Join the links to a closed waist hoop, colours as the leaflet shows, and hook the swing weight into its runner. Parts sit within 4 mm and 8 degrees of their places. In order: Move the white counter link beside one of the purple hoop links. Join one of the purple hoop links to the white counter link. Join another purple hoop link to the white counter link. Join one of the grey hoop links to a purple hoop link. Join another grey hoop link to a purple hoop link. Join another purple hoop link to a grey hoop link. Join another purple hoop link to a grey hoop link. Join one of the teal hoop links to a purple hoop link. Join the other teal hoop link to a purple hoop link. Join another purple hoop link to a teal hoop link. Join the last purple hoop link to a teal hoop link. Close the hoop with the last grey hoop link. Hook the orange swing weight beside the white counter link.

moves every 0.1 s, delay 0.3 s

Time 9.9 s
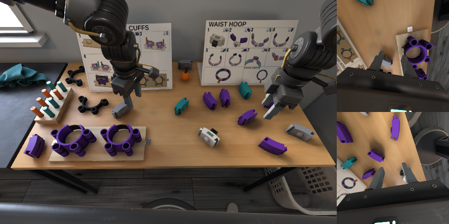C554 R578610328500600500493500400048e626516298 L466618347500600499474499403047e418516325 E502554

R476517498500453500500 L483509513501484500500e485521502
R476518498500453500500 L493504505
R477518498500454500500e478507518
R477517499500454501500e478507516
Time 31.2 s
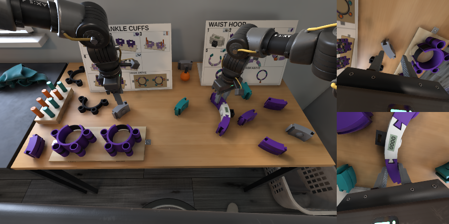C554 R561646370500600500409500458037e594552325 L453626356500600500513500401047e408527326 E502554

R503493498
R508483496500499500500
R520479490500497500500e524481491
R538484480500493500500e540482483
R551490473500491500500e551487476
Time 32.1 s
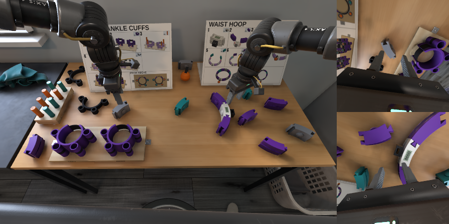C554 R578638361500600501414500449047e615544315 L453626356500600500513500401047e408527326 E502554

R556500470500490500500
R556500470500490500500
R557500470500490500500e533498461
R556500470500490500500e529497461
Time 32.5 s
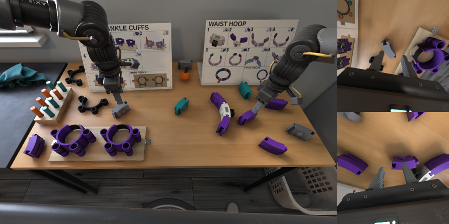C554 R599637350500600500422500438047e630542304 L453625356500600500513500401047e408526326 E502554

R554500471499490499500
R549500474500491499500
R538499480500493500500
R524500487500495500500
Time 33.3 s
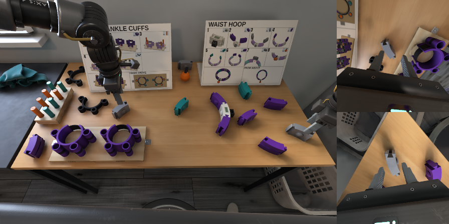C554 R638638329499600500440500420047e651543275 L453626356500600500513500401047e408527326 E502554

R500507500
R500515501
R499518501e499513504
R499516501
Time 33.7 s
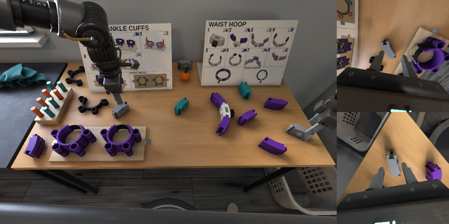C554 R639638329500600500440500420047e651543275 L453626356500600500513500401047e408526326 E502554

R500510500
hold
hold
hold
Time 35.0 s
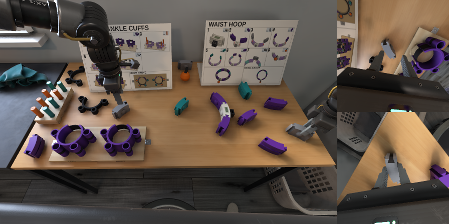C554 R638645330500600500440500420027e651548277 L453626356500600500513500401047e408526326 E502554

R496466502
R489454506
R476459514
R460474525
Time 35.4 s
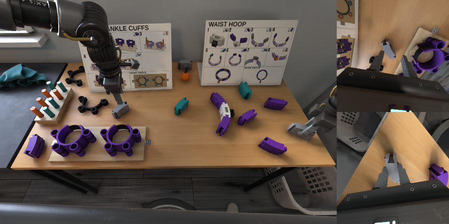C554 R638642329500600500440500420027e651547276 L453626356500600500513500401047e408526326 E502554

R449490531e473488542
R445497534499499500500e468489545
R445499534
R445500533
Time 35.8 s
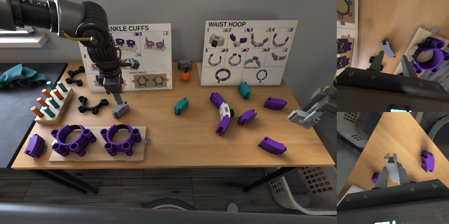C554 R629627336500600501440501420027e648540281 L453625357500600500513500401047e408526326 E502554

R445500533e459494540
R446499533501499500500e455491538
R446499533e453493535
R446499533500499500500
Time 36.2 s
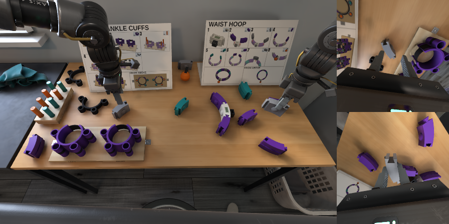C554 R607626349500600500440500420027e634537299 L453625356500600500513500401047e408526326 E502554

R446500533
R446500532
R446500533501499500500
R447501532
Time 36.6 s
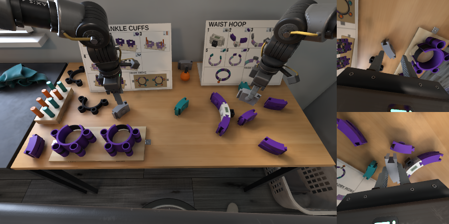C554 R584626363500600500441500419027e614535314 L453626356500600500513500401047e408526326 E502554

R453503528
R463507522
R476509515
R488509508
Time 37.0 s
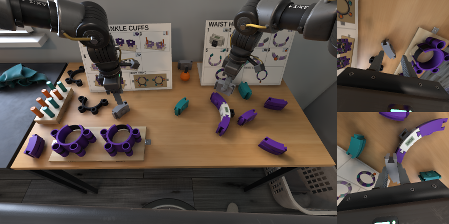C554 R562626377500600500442500419027e589538325 L453626356500600500513500401047e408526326 E502554

R495507504
R499505502
R499503500
R500501500500499500500
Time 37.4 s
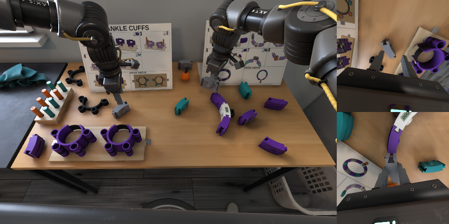C554 R550630383500600500442500418027e573543328 L453626356500600500513500401047e408526326 E502554

hold
hold
R500500499
hold
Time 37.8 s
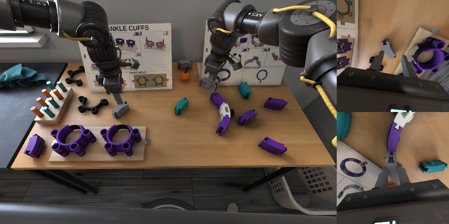C554 R550631384500600500442500418027e572544328 L453626356500600500513500401047e408526326 E502554

hold
R499502500
R498504500
R499507500
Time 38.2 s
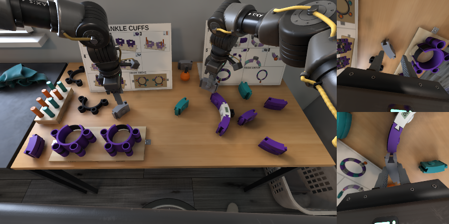C554 R550631384500600500443500418027e572545329 L453626356500600500513500401047e408526326 E502554

R500510500
R500515499
R500518499
R501521499
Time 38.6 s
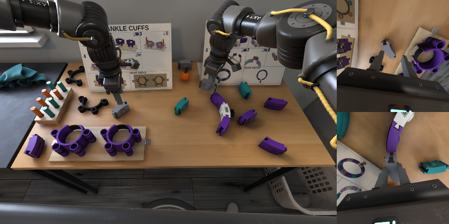C554 R549634384500600500443500418027e571547329 L453626356500600500513500401047e408526326 E502554

R501521500
R500517500
R500510500e498503501
hold
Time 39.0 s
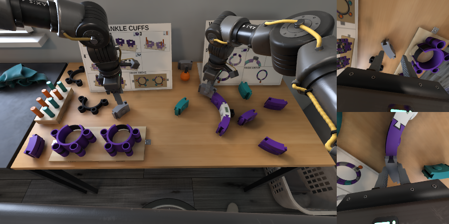C554 R550642384500600500443500418027e570551329 L453626356500600500513500401047e408526326 E502554

hold
hold
R500501500
hold
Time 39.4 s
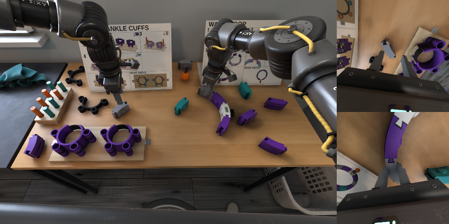C554 R550645384500600500443500418027e570553329 L453625356500600500513500401047e408526326 E502554

R500501500500499500521
hold
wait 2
R501493498500499500500
R505482495500497500500
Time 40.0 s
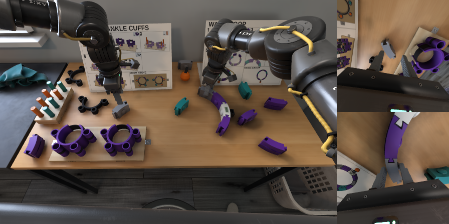C554 R550646384500600500443500418048e569553329 L453626356500600500513500401047e408526326 E502554

R516478487500489500500
R532480475500478501500
R544487465500469501500
R550492461500466500500
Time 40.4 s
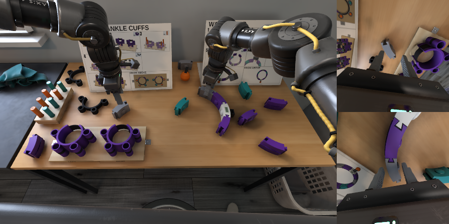C554 R550643383500600500445500416048e572551329 L453626356500600500513500401047e408526326 E502554

R550496460499465500500
R549497460499465500500
R548497460499464500500e553490471
R548497461499465500500e553496467
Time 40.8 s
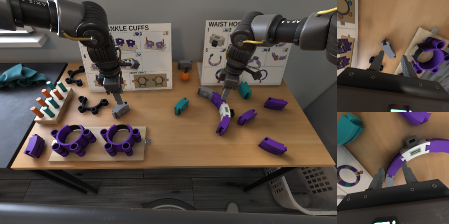C554 R566637371500600501481501402048e596540323 L453625356500600500513500401047e408526326 E502554

R549496461500465500500e551500464
R550497460500465500500e551503459
R549496460500465500500e546504457
R549496460499465499500e542503455
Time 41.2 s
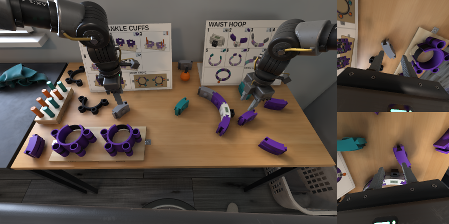C554 R586635354500600500531500405048e619536311 L453626356500600500513500401047e408526326 E502554

R548497461499465499500e537501454
R548497462500465500500e534500451
R548497461500465500500
R549497461500465500500
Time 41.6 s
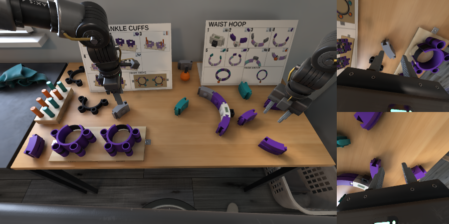C554 R607634338500600500573500431048e639537293 L453626356500600500513500401047e408526326 E502554

R548497461499465500500
R548497462499465499500
R542497466500469499500
R532498474500476500500
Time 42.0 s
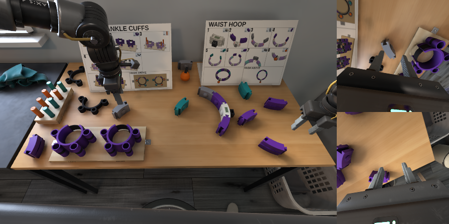C554 R629633320499600501598501481048e655540266 L453626356500600500513500401047e408527326 E502554

R520499484500485500500
R509499493499493499500
hold
hold
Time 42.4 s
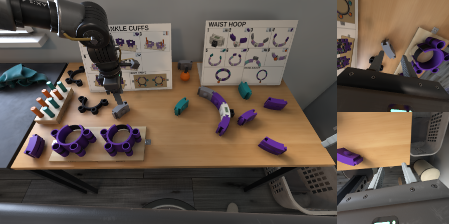C554 R644632308499600500598501517048e659545252 L453626356500600500513500401047e408527326 E502554

R500500500500500500500
hold
R500500500
R499499500 L500499500
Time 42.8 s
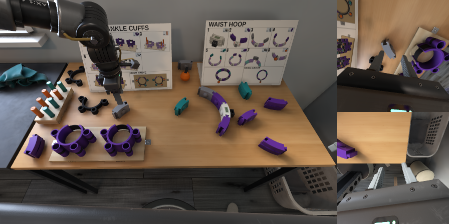C554 R646632306500600500597500524048e660546250 L453626356500600500513500401047e408526326 E502554

R499494500e500497499 L499495500e500495500
R500487500e500489499 L499487500e500487500
R500479500e500481500 L500479500e500479500
R500475500e500477500 L500475500e500476500
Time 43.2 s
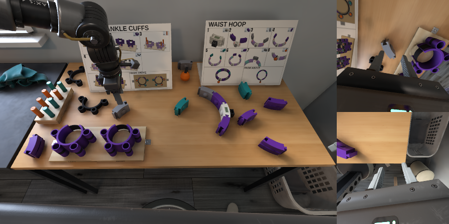C554 R646632306500600500597500524048e659546250 L453625356500600500513500401047e408526326 E502554

R500474499e500476499 L500474500e500475500
R500478500e500477500 L500478500e500478500
R499485500e500482500 L500485499e501484501
Re500492501
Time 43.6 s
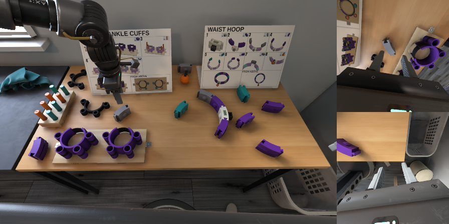C554 R646631306500600500597500524048e659547250 L453625357500600500513500401047e408526326 E502554

R500499500
hold
hold
hold
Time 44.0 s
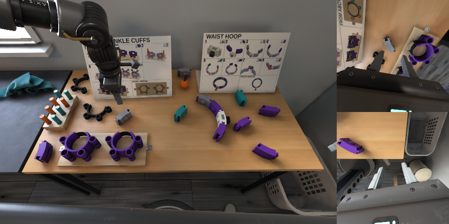C554 R646632306500600500597500524048e660547250 L453626356500600500513500401047e408527326 E502554

hold
B500500503
B501500511
B501500522
L498500501 B502500532
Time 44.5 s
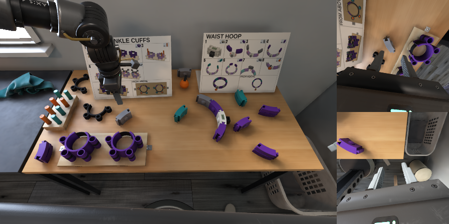C554 R646632306500600500597500524048e659547250 L453626356500600500513500401047e408526326 E502554

R498499501 B502500541
L498500500 B503500550
R499499501 B503500558
B503500564
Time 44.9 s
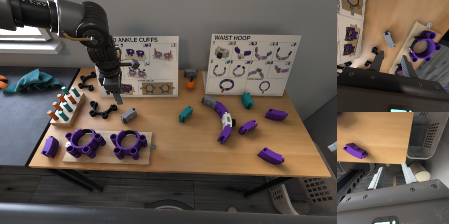C554 R646632306500600500597500524048e659547250 L453625356500600500513500401047e408526326 E502554

R499500501 L499500500 B503500569
B504500573
L499500499 B505500576
R499499500 B505500579
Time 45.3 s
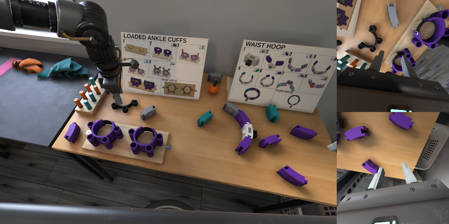C554 R646632306500600500597500524048e659547250 L453626356500600500514500401047e407526326 E502554

L499500500500499500500 B504500579
B504500580
B504500576
B504500572
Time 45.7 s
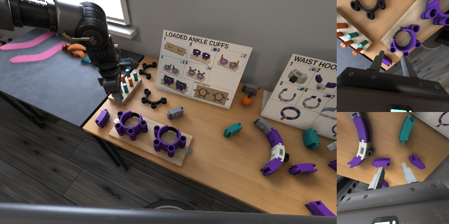C554 R646632306500600500597500524048e658547256 L452626356500600500514500401047e404526323 E502554

B504500567
L501500500 B504500562
R501500499 B503500556
B502500547
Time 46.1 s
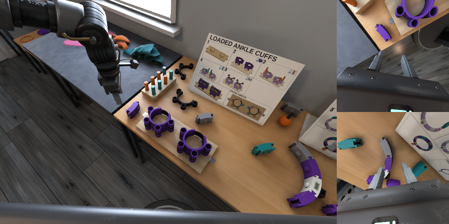C554 R646631306500600500597500524048e659547255 L452626356500600500514500401047e405526324 E502554

B502500538
R501500498 L501499499 B502500529
L502499500500501500500 B501500519
B501500509
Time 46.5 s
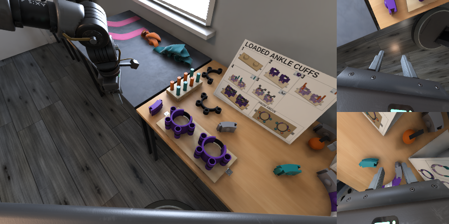C554 R646631306500600500597500524048e659547252 L453626356500600500514500401047e406526325 E502554

R501500499
L501500500
hold
hold
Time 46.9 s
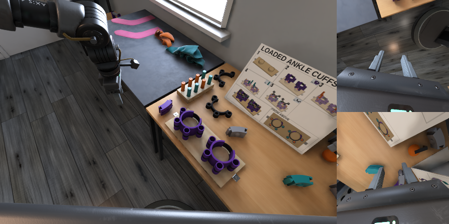C554 R646632306500600500597500524048e660547250 L453626356500600500513500401047e408526326 E502554

hold
E496498
E476489
E445476
E414463
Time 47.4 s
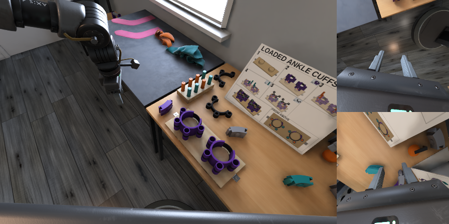C554 R646632306500600500597500524048e659547250 L453626356500600500514500401047e408527326 E502554

E398456
E402457
E427468
hold
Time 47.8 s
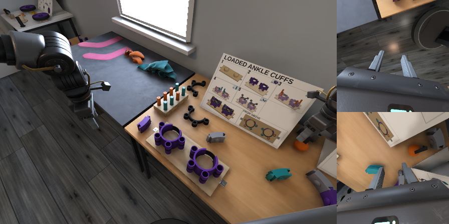C547 R617634345500600500585500552048e647549295 L418628335500600500543500410047e384529292 E485546

hold
hold
hold
hold
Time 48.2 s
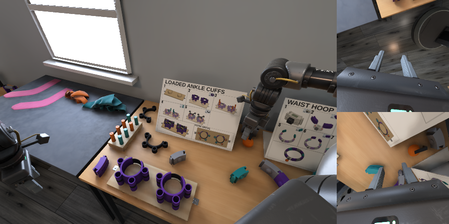C541 R586636369500600500570500571048e626552328 L395630311500600500563500423047e372531261 E471540

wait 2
R500488500
R502477502500499500500
R511473512500491500500
R522475524500483500500e495478502
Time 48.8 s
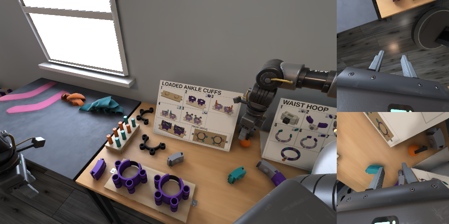C540 R584636369500600500570500572048e625552329 L394630309500600500564500423047e372531260 E470540

R530484536500481500500e491480507
R534494544500483500500e485488514
R534501547500486499500e477489521
R533502550501488499500e470491526
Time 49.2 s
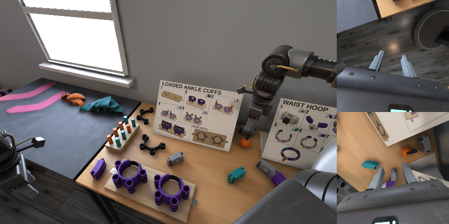C540 R590626376500600500557500582048e625547329 L394630309500600500564500423047e372531260 E470540

R531506549501489499500e463499531
R529515545500490500500
R518532530500493500500
R509549516e481535517
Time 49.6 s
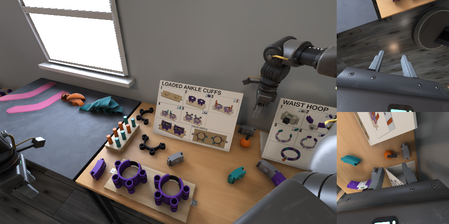C540 R604625396500600499540501591048e616542336 L394630309500600500564500423047e372531260 E470540

R503558504501499499500e493541507
R502557500e495540506
R501545499e494531502
R500533499e495522502
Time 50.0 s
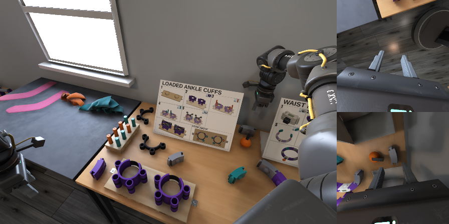C540 R611639406500600499533501595048e602548348 L394630309500600500564500423047e372530259 E470540

R499517500
hold
hold
hold
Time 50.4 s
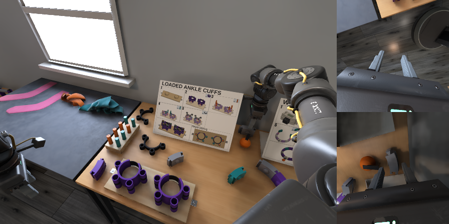C540 R611657406500600500533500595048e599563349 L394630309500600500564500423047e372531259 E470540

hold
hold
hold
R499499500
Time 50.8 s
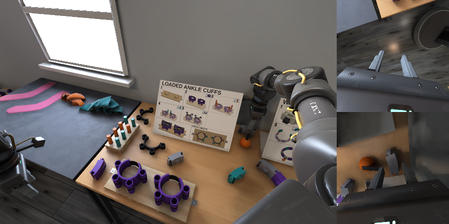C540 R611657407500600500533500595048e599564350 L394630309500600500564500423047e372531260 E470540

hold
hold
hold
R500508500
R500515500
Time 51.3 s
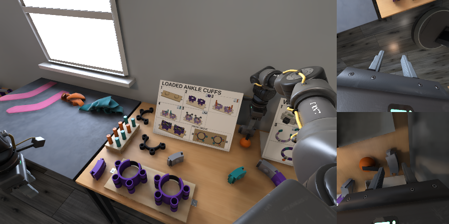C540 R611657407500600500533500595048e599563350 L394630309500600500564500423047e372531260 E470540

R500518500
R501516500
R501510500
hold
